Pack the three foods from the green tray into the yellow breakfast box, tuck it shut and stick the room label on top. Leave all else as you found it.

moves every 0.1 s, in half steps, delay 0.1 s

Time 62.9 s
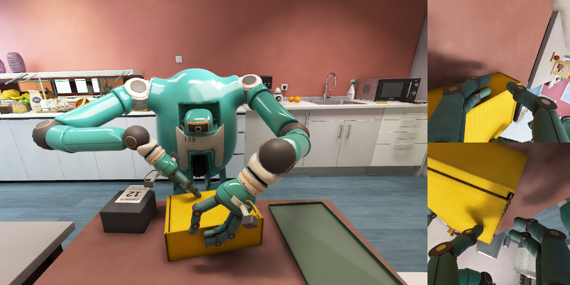C518 R483581379566575496463538585047t500465644i512534646m488524644e371538398 L494580336433574494427433483026t500522646i512479647m488479647e567546405

R500512500
Rt500503500
R500510500
Rt500503501
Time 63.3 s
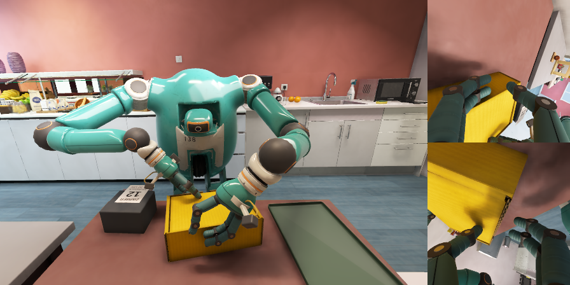C518 R483582379567574495463539584048t500464643i512534646m488524644e371539398 L494580336433574494427433483026t500522646i512479647m488479647e567546405

Rt500504501e504486488
Re504472482 Lm500500499
Rt500503501i500500501m500502502e504470482 Lt500499500i500501500m500501499
R496498502504500498500t500509502i500492501m500495503 L502490498498506500500
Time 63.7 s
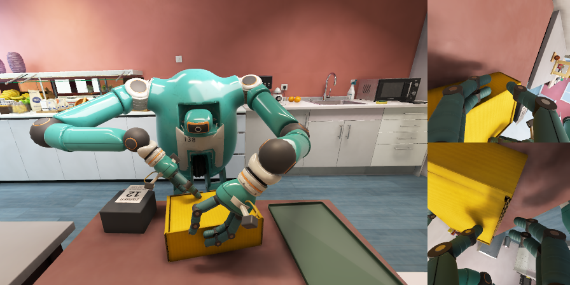C518 R483582379567574494464540584048t500464644i512534646m488524644e370536397 L493580336433574494427434483025t500522646i512479647m488480647e567547404

R488478506504502492500t500511501i500489500m500493502 L504476494494514496500
R474464510502504482500t500512501i500488500m500496501 L506470494488522494500
R460460510498506472500t500506500i500497500m500499500 L508474502486528492500
R446470512496506470500t500504499i500497499m500495499 L510482510486532490500
